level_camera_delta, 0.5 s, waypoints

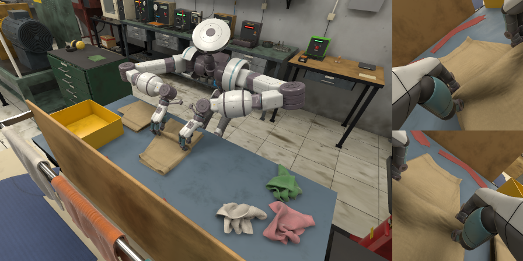R -186 797 1010, -1 100 -2, -54 -2 -84, 4, tips 23 48 152, 30 72 154, 5 72 154. L -16 798 891, -1 100 -1, 65 2 76, 5, tips 23 -48 151, 30 -74 154, 5 -74 154. Base. Camera 825, 3 61 79, 100 -5 0

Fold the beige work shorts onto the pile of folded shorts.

R499463500500500500496t502524491i499481493m501492496 L500463500500500500495t502478491i499517493m501509496 B500500500
